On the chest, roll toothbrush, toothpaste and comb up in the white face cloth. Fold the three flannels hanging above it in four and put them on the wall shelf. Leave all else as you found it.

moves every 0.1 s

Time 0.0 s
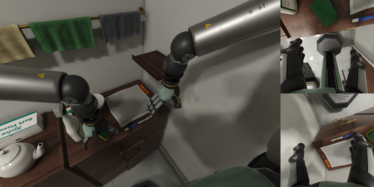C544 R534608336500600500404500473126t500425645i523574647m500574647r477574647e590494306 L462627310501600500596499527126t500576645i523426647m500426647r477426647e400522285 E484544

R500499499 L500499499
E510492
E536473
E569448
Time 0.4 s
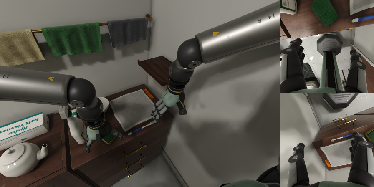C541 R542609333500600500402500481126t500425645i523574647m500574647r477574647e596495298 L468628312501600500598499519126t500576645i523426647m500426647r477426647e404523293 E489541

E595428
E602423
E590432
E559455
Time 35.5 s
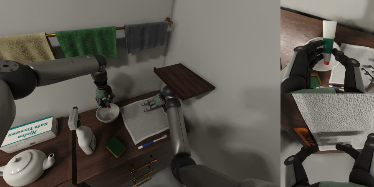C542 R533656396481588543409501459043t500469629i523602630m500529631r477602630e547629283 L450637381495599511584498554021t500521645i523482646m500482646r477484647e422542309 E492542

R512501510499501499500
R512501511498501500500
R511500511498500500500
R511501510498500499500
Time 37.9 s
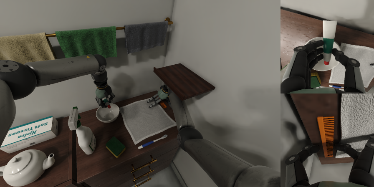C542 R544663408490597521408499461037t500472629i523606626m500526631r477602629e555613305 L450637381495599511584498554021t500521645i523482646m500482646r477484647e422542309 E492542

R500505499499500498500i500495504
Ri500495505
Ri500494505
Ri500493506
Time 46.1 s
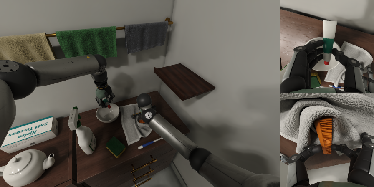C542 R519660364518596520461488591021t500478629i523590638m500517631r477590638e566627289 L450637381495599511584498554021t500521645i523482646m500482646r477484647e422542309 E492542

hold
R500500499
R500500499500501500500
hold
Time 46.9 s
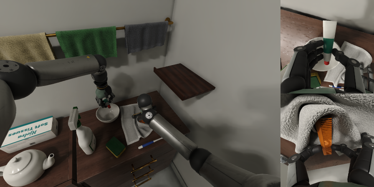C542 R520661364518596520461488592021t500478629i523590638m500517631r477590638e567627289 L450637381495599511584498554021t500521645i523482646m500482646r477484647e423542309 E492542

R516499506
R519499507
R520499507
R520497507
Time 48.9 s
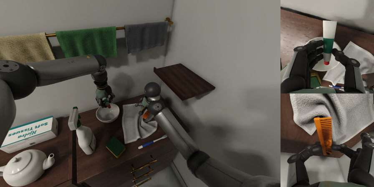C542 R518641367502596528417485554021t500478629i523590638m500517631r477590638e564628287 L450637381495599511584498554021t500521645i523482646m500482646r477484647e422542309 E492542

R489499498500485499500
R489498498500485500500
R490498497500485499500
R490499497500485499500
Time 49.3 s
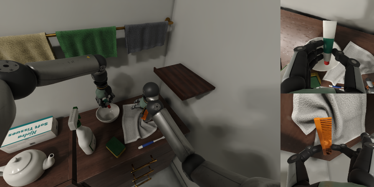C542 R513641366496596528407487533021t500478629i523590638m500517631r477590638e558630285 L450637381495599511584498554021t500521645i523482646m500482646r477484647e422542309 E492542

R491499498500485499500
R491499499500484498500
R492498499500485498500
R492498499500485498500
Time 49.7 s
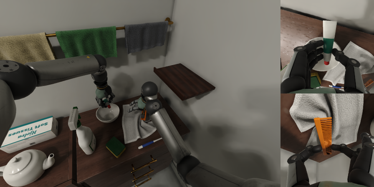C542 R509641366492596526401489511021t500478629i523590638m500517631r477590638e553630283 L450637381495599511584498554021t500521645i523482646m500482646r477484647e423542309 E492542

R493499499500485498500
R494499499500485498500
R495499500500486498500
R496499500500486498500
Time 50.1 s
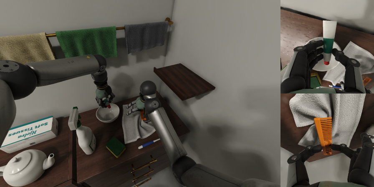C542 R506641366489597523401492488021t500478629i523590638m500517631r477590638e548630283 L450637381495599511584498554021t500521645i523482646m500482646r477484647e423542309 E492542

R498499500500489499500
R498499500500492499500
R500499500500496499500
hold
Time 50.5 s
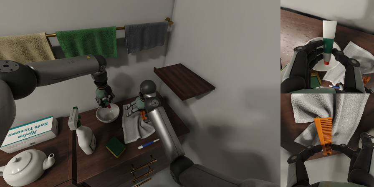C542 R506641367488597522403493478021t500478629i523590638m500517631r477590638e546629282 L450637381495599511584498554021t500521645i523482646m500482646r477484647e423542309 E492542

hold
Li500502500m500503499r500502499
hold
hold
R501500499
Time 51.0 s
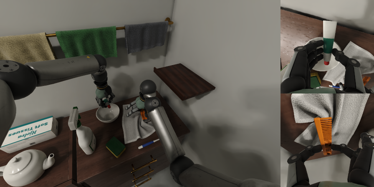C542 R506641367488597522403493478021t500478629i523590638m500517631r477590638e546629283 L450637381495599511584498554021t500521645i523482646m500482646r477484647e423542309 E492542

hold
hold
hold
R496500497
R492503496
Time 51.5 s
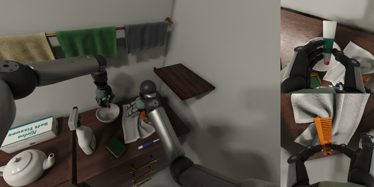C542 R505641366488597522403493478021t500478629i523590638m500517631r477590638e546629282 L450637381495599511584498554021t500521645i523482646m500482646r477484647e422542309 E492542

R487506495
R484509494499500500500
R484512493
R486514494499499500500
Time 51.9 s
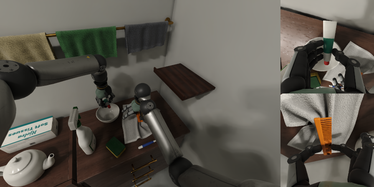C542 R499645364489597521403493478021t500478629i523590638m500517631r477590638e544630281 L450637381495599511584498554021t500521645i523482646m500482646r477484647e423542309 E492542

R490517495
R494519496499500500500
R496519497
R497516498500500499500
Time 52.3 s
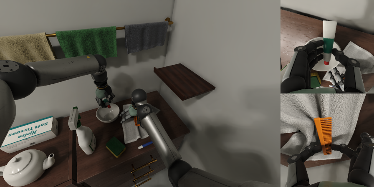C542 R495653363489597520403493478021t500478629i523590638m500517631r477590638e544631279 L450637381495599511584498554021t500521645i523482646m500482646r477484647e423542309 E492542

R499513498
R500510498
R500508499500500500500
R500507499
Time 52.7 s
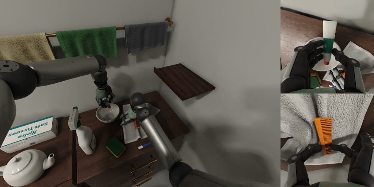C542 R495658363490598520403494478021t500478629i523590638m500517631r477590638e544632277 L450637381495599511584498554021t500521645i523482646m500482646r477484647e423542309 E492542

R500505499
R501503499500500500500
R501501499
hold
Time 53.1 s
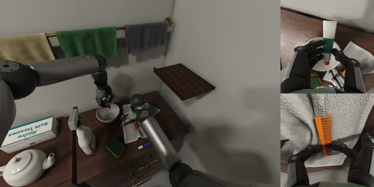C542 R495661363490598519403495478021t500478629i523590638m500517631r477590638e544632277 L450637381495599511584498554021t500521645i523482646m500482646r477484647e423542309 E492542

hold
Rt500502499i500502500m500497498r500501500
Rt500499499i500506496m500502499r500506497
Rt500496500i500509493m500507500r500510493
Rt500495500i500509492m500509500r500509493
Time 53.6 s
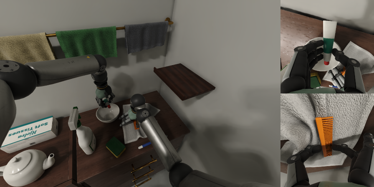C542 R495661362490598519403495478027t500476629i523597633m500521631r477598633e544632277 L450637381495599511584498554021t500521645i523482646m500482646r477484647e423542309 E492542

Rt500495500i500507494r500506495
hold
hold
hold
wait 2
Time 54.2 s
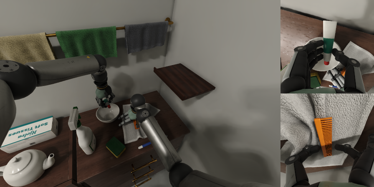C542 R495661362490598519403495478036t500472629i523602629m500526631r477602629e544632277 L450637381495599511584498554021t500521645i523482646m500482646r477484647e423542309 E492542

hold
hold
Re502498507
hold
R501496500
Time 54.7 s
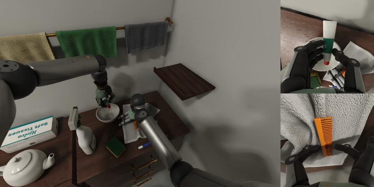C542 R495660363490598519403494478036t500472629i523602629m500526631r477602629e545631278 L450637381495599511584498554021t500521645i523482646m500482646r477484647e423542309 E492542

R501491499501500501500
R504484499502500502500
R507478498503500503500r500501499 Li500503499r500502500
R511477497504500504500
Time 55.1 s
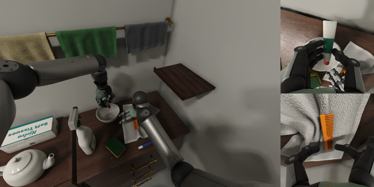C542 R497653362487596523403492477037t500472629i523602629m500526631r477602630e546632278 L450637381495599511584498554021t500521645i523482646m500482646r477483647e423542309 E492542

R515479496505499505500
R519482494506496506500
R522486492506494506500
R524490491505494505500e498507479
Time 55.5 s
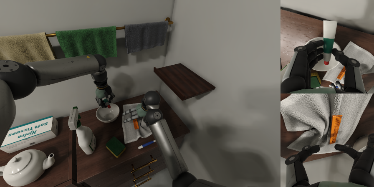C542 R505646360476593529406485470037t500472629i523602629m500526631r477603629e547635270 L450637381495599511584498554021t500521645i523482646m500482646r477483647e422542309 E492542

R523493490505494504500e497505481
R520496492504494503500e495504483
R516498494503495503500e494502488
R509498496e496501494
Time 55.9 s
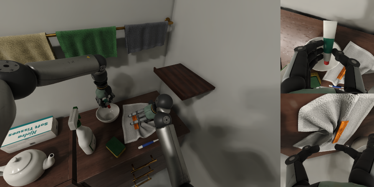C542 R513645357469589532409482462037t500472629i523602629m500526631r477603629e545637262 L450637381495599511584498554021t500521645i523482646m500482646r477483647e423542309 E492542

R503499498501500500500e499500499
hold
hold
hold
Rt500498504i500498502m500503503r500498502
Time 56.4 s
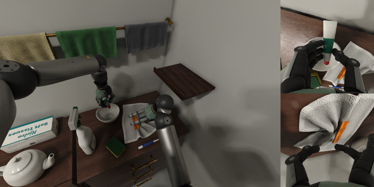C542 R513644357469589533409483462037t500472629i523602629m500526631r477603629e545637262 L450637381495599511584498554021t500521645i523482646m500482646r477483647e423542309 E492542

Rt500486513i500491508m500515512r500490508
Rt500468518i500481514m500532517r500480514
Rt500461513i500476515m500540512r500478514
Rt500467504i500481510m500527504r500481510
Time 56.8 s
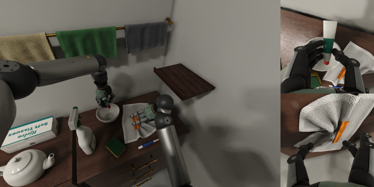C542 R513644357469589533409483462095t500445647i523586642m500557648r477586641e545637262 L450637381495599511584498554021t500521645i523482646m500482646r477483647e423542309 E492542

Rt500479498i500488505m500512500
Rm500507499
Rt500496499
hold
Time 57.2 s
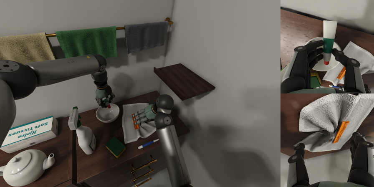C542 R513644357469589533409483462126t500425645i523574646m500573647r477575646e545637262 L450637381495599511584498554021t500521645i523482646m500482646r477483647e423542309 E492542

Re504500505
R501499499r500499500e511500509
Re515499512
Re515498513
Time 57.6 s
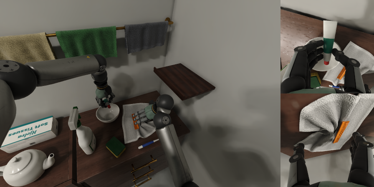C542 R513644357469589533409483462126t500424645i523574646m500574647r477574647e549637264 L450637381495599511584498554021t500521645i523482646m500482646r477483647e423542309 E492542

Re515498514
Re514497515
Re515496517
Re515495518
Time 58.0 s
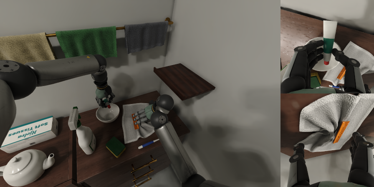C542 R513645357469589533409482462126t500424645i523574646m500574647r477574646e557636270 L450637381495599511584498554021t500521645i523482646m500482646r477483647e423542309 E492542

Re513495516
R500501496500500501500
R501504493501500503500
R501508490501500505500
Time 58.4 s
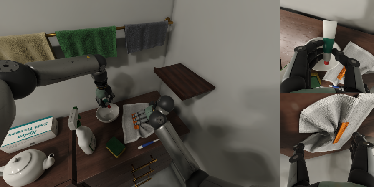C542 R513645356467588533410481462126t500424645i523574646m500574647r477574646e559636271 L450637381495599511584498554021t500521645i523482646m500482646r477483647e422542309 E492542

R501512488501501506500e480506476
R501513491
R501513494501500501500
R500511497
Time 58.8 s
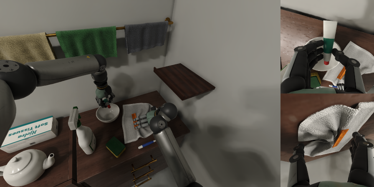C542 R513651353462586535411476462126t500424645i523574646m500574647r477574646e552638262 L450637381495599511584498554021t500521645i523482646m500482646r477483647e423542309 E492542

R500509498e484500491
R500507498e485499492
R500505499e487499493
R500504499
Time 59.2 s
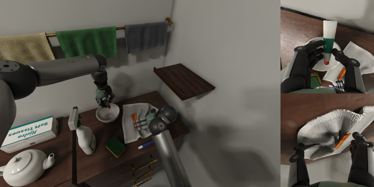C542 R513655352462586535411476462126t500424645i523574646m500574647r477574646e546638258 L450637381495599511584498554021t500521645i523482646m500482646r477483647e423542309 E492542

R501504499
hold
hold
hold
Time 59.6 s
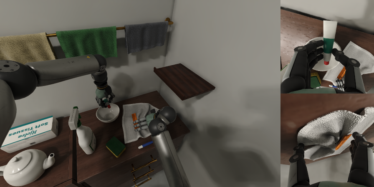C542 R513655353463586536410477462126t500424645i523574646m500574647r477574646e546638258 L450637381495599511584498554021t500521645i523482646m500482646r477483647e423542310 E492542

R504502499498502501500
R508501500498504502500
R513501500499505502500t500500499
R517501500499506501500
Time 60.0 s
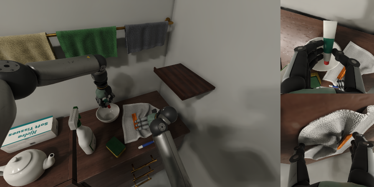C542 R515655353464586537409477465126t500426646i523574646m500574647r477574646e548639257 L450637381495599511584498554021t500521645i523482646m500482646r477483647e423542309 E492542

R519501501498507501500
R519500502498507502500t500497499
R519500502499507501500t500497499
R519500502499506501500t500497499
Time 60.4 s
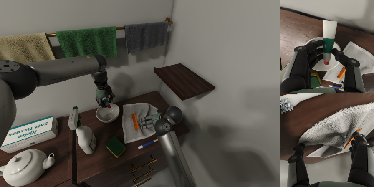C542 R524655354468586539406477475126t500425645i523574646m500574647r477574646e552639257 L450637381495599511584498554021t500521645i523482646m500482646r477483647e423542309 E492542

R519500502499506501500t500497499
R518500502499506501500
R518500503499506501500
R518500503499506501500e505499506
